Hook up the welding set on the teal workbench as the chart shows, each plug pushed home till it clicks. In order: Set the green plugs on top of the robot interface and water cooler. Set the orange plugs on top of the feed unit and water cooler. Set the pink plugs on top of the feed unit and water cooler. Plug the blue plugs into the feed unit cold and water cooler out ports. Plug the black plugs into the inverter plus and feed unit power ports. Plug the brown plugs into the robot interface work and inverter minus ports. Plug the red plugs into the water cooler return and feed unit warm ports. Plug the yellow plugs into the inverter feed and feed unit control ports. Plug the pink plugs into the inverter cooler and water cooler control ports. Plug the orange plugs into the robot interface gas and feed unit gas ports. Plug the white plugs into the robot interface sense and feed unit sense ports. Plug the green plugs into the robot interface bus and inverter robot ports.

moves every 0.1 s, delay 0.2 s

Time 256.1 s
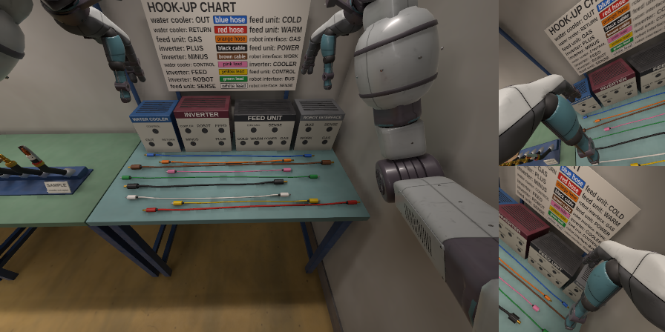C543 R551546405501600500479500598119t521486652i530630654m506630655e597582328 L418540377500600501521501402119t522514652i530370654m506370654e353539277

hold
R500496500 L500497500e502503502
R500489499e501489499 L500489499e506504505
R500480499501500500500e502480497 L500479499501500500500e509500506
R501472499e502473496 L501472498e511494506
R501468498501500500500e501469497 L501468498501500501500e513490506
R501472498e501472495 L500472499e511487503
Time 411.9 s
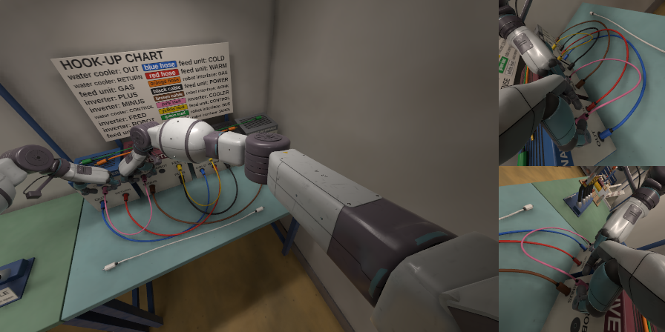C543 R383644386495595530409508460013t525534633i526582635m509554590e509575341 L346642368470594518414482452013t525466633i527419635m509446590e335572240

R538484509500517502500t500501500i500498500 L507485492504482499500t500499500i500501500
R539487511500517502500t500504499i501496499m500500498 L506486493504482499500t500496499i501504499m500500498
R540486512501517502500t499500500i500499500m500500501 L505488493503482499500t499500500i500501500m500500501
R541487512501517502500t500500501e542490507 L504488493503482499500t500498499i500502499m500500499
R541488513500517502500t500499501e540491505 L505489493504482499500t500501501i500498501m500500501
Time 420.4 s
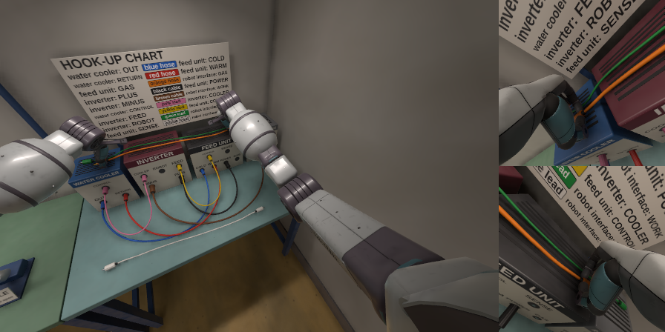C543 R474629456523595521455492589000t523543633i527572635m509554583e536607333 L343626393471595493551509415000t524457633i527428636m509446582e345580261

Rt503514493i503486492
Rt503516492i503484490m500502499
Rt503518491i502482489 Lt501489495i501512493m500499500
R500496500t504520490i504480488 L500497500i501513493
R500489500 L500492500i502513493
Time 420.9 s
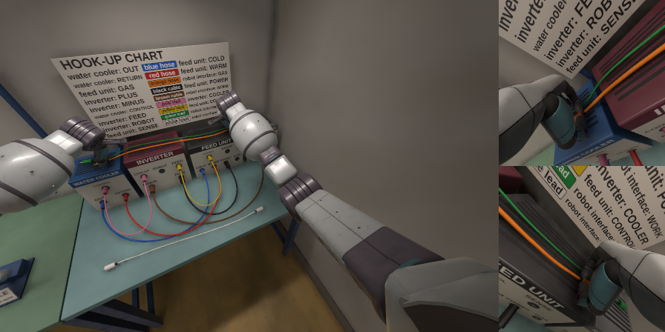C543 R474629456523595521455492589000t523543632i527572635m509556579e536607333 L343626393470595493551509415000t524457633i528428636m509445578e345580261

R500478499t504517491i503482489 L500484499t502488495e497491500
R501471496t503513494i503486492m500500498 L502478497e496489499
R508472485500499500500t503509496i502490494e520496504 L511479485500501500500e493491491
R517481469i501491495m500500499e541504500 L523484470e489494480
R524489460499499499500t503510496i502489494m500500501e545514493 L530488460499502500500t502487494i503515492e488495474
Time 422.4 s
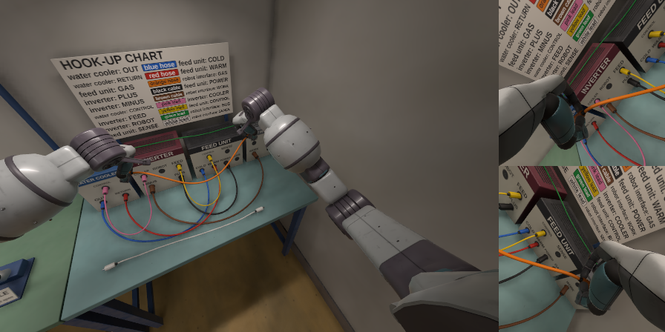C543 R499617423528593524433501574000t523543633i528571636m509556578e574616324 L387618367467594499525507403000t523457633i527428637m509444578e339578250

R523511497497487494500 L551511511498514500500t502491496i502511494e517513525
R522511500497487495500t504518491i503482489 L550511515499514500500e518512526
R520514502497487495500t504519490i503481488 L549512517499514499500t502489495i502512493m500500501e519512527
R519515505497487494500t505519490 L547512519498515499500t502488494i503513492e520511527
R518513509498486494500t504516492i503484490 L546510522498516500500t502486494i503515491e522508527
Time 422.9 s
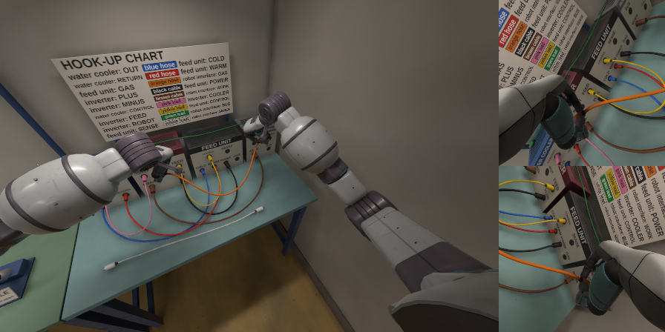C543 R511623421532591528417512555000t523543633i527571636m509556578e587614321 L415624374467594504499504400000t523457633i527428637m509444578e348585264

R517516510498485494500 L546509523498517500500t503484493i504517490e523506527
R518519510497484493500t504518491i502482488 L546510524499517500500t503482491i504519488e522505527
R518521511497484493500t504519490i498481487 L544511525499518500500t504480490i505520487
R517520513497484493500t505519490 L543509526498518500500t504479489i505521486
R517521513497484493500 L542508526498518499500
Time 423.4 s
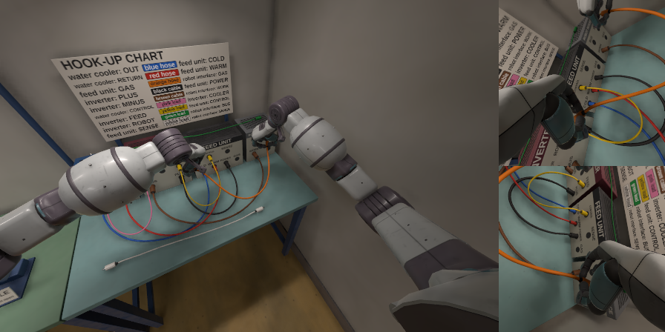C543 R521632426535588534408525529000t522544633i528572636m509556578e594610322 L441630386468594511468500405000t523457633i527428637m509444579e361589280

R517522512497484493500 L542510525498519499500
R516524512497484493500 L541511525499519500500
R515524513498483493500 L540511526499518500500e527497525
R513525514498483493500 L539515526498518499500e528496525
R512526514498484493500 L537518527498518499500
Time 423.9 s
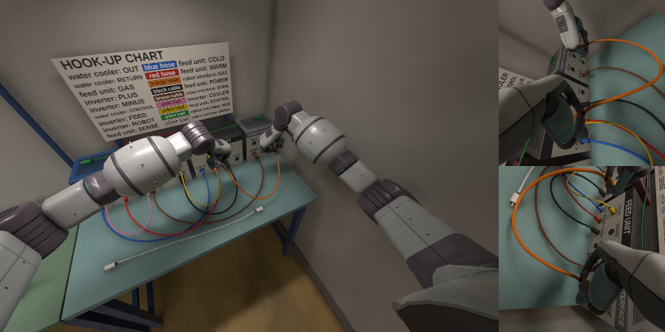C543 R531645433535585540408539499000t523544633i528571636m509556578e595605325 L464635400472594517438496422000t523457633i527428637m509444579e375590295

R510526514497484493500 L533527526499518500500
R507523516497485493500 L527533526499517500500
R502520517498487494500 L520539526499515499500
R500521518499489495500 L515542527499512499500
R499520519499493497500 L508539526500508499500
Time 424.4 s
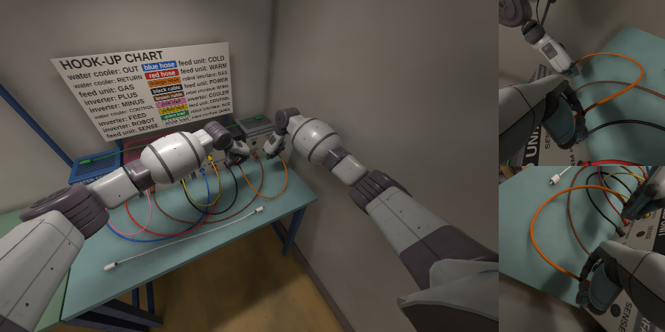C543 R536657441533583545417548472000t523544633i528571636m509556578e589601330 L481646413476595522418492444000t523457633i527428637m509444579e393590307

R498518520500497498500 L503531526501504500500
R497514518 L499524523
R496511514 L497517519
R497507511 L495512514
R497505508 L496507510
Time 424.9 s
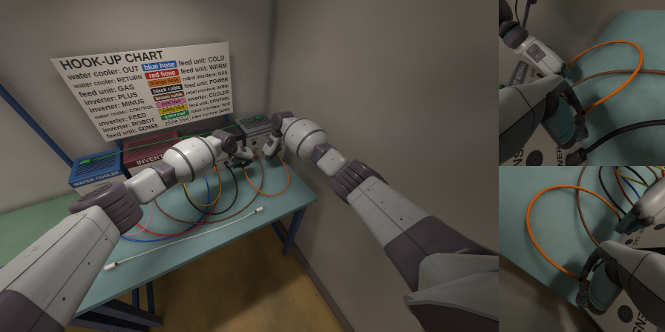C543 R536668452532582548423552462000t523544633i528571636m509556578e575597336 L486666428480595523411492455000t523457633i527428637m509444579e411594313

R499504504t505519490 L497505505500500500500t503482491i504519488
Rt505515493i502484490 L499502502t503486493i503516490m500500498
Rt504511495i501488493m500500498 Lt502490495i502512493m500499498
Rt504508496i501491494m500500499 Lt502490496i502511494m500500499
Lm500500501
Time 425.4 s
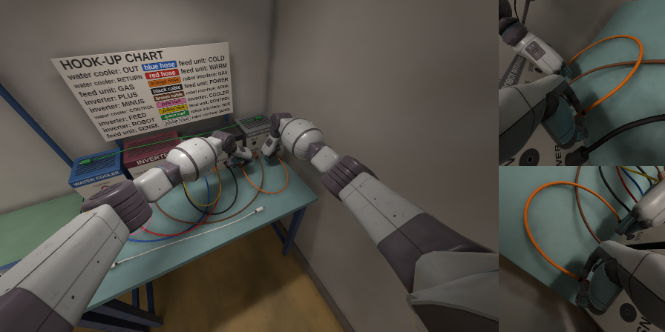C543 R535670455532582548423552462000t523543633i528571636m509556578e569595339 L485669432480595523411492455000t524457633i527428637m509444577e416594314

Rm500500501
R500499501
hold
hold
Lt502489495i502512493
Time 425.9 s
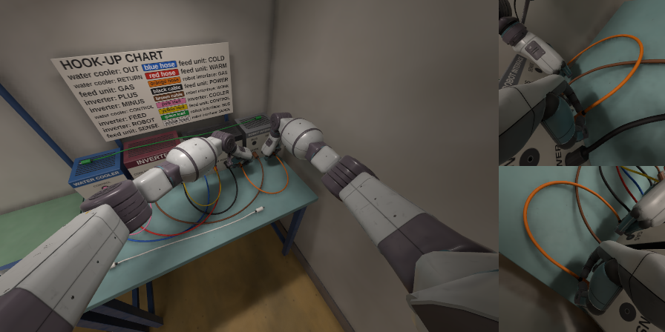C543 R535670455532582548423552463001t525543633i528571635m509556577e570595339 L485669432480595523411492455001t524457633i527428637m509444578e416594315

hold
R499499500 Lt502488495i503513493
R499500501 L500499501
R497501503 L499496504
R495502504 L498494507i501514492
R495501505 L497496507t502488494
R497501504 L498499505
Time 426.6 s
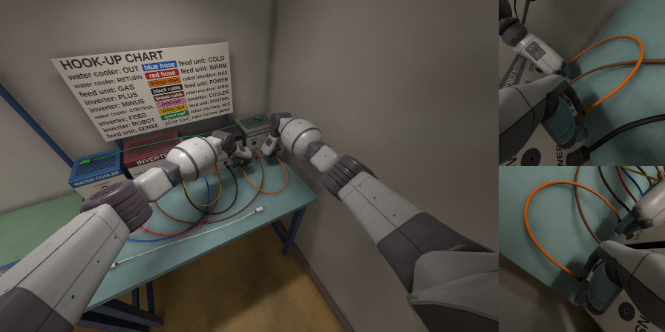C543 R534670455532582548423552463001t525543633i528571635m509556578e568595339 L485668433480595523411492455000t524457633i528428637m509444578e416594315

R498500504 L498500504e502496503
R498499504 L499499504
R497498504 L499500505
R497500503 L499501504
R498500502t500511495i501490495m500500501 Lt502486494i503514492
